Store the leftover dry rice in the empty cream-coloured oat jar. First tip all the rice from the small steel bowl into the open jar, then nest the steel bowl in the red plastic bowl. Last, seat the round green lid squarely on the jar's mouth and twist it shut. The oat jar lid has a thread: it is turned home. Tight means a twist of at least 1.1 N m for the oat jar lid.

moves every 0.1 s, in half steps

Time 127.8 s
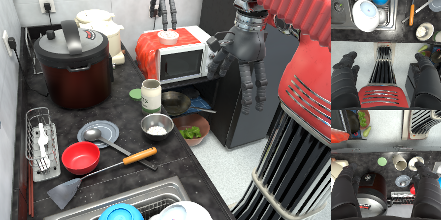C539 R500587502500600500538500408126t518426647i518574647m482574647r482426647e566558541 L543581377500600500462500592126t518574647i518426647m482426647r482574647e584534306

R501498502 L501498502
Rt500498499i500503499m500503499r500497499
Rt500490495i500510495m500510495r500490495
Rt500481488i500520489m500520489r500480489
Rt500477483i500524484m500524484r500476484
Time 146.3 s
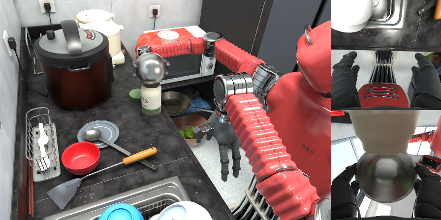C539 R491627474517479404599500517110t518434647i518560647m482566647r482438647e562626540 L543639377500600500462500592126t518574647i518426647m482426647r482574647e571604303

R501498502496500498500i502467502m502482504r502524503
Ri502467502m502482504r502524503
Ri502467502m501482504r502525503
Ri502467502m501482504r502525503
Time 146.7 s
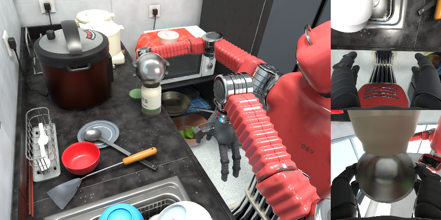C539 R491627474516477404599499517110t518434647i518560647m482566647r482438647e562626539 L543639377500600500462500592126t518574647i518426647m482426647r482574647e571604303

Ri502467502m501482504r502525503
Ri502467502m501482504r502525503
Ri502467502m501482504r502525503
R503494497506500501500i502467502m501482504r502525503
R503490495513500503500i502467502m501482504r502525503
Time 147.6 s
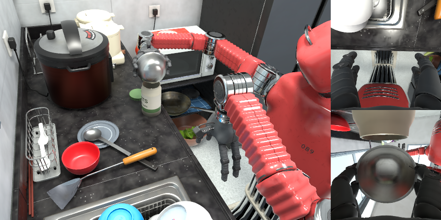C539 R492623469517512402598500517110t518434647i518560647m482566647r482438647e563625540 L543639377500600500462500592126t518574647i518426647m482426647r482574647e571604303

R505466468567498516500i501467502m501482504r501525503
R501468473563492521500i501467502m501482504r501525503
R494474487559482529500i501467502m501482504r501525503
R487478500554470536500i501466502m501482504r501525503e441440462 Le499500498
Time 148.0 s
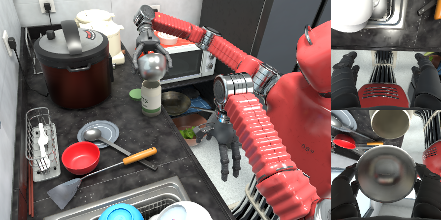C539 R492619465518557420596508528110t518434647i518560647m482566647r482438647e555618536 L543639377500600500462500592126t518574647i518426647m482426647r482574647e571604303

R476482499548460541500t499517503i501466502m501482504r501525503e442430454
R467486488544452545500i501466502m501482504r501525503
R456494464544448545500i501466502m501482504r501525503
R443500436542448543500i501466502m501482504r501525503
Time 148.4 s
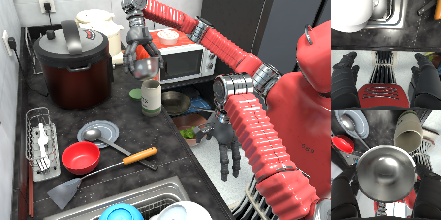C539 R483618461518584450575521563110t518434647i518560647m482566647r482438647e542604524 L543639377500600500462500592126t518574647i518426647m482426647r482574647e571604303

R437506412539452543500i501466502m501482504r501525503
R433516397536456538500i501466502m501482504r501525504
R432528396531464532500i501466502m501482504r501525504
R430536394524468527500i501466502m501482504r501525503e447470396
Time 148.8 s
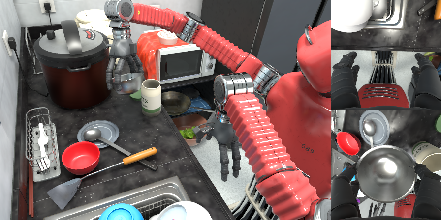C539 R468623440506597477547518586110t518434647i518560647m482566647r482437647e528593504 L543639377500600500462500592126t518574647i518426647m482426647r482574647e571604303

R430542394522472524500i501466502m501482504r501526503e453480394
R433546400518476522500i501466502m501482504r501526503e459488395
R433550400518478522500i501466502m501482504r501525503e461498388
R431548399516478520500i501466501m501482504r501525503
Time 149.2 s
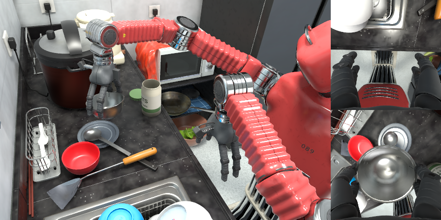C539 R453632419494599491529510595110t518434647i518560647m482566647r482438647e519590480 L543639377500600500462500592126t518574647i518426647m482426647r482574647e570604303

R434548399516478520500i501466501m501482504r501525503
R434548402515480519500i501466501m501482504r501525503
R441544414513484516500i501467502m501482504r501525503
R449538428510488512500i501467502m501482504r501525503
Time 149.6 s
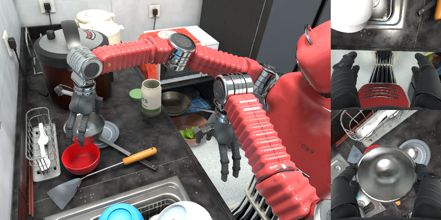C539 R440642400484599500515503599110t518434647i518560647m482566647r482438647e515595452 L543639377500600500462500592126t518574647i518426647m482426647r482574647e570604303

R463528448505492509500i501467502m501482504r501525503
R479516468i501466502m501482504r501525503
R490508488i501466502m501482504r501525503
Ri501466501m501482504r501525503
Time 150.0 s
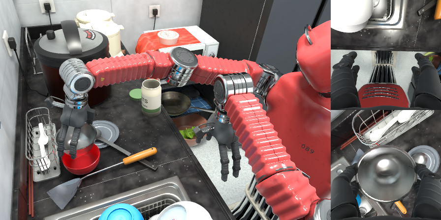C539 R436646394481598501513502599110t518434647i518560647m482566647r482438647e516601436 L543639377500600500462500592126t518574647i518426647m482426647r482574647e571604303

R500498500i501466501m501482504r501525503
R500496500501500502500
hold
Ri501467502m501482504r501525503
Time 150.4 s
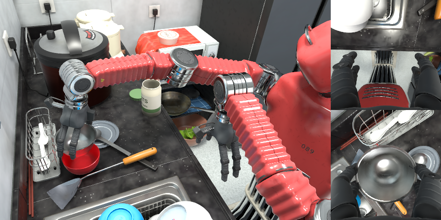C539 R435646394481598501513501599110t518434647i518560647m482566647r482438647e516601435 L543639377500600500462500592126t518574647i518426647m482426647r482574647e570604303

hold
R501502502
R501508502
R501522502499500498500
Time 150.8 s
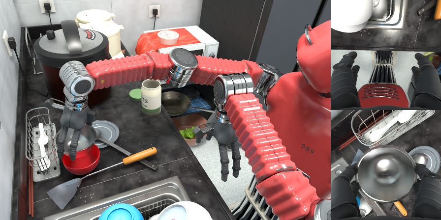C539 R435648394481598501513501599110t518434647i518560647m482566647r482438647e516601436 L543639377500600500462500592126t518574647i518426647m482426647r482574647e571604303

R501534502
R501540502
R501540502
R501532502
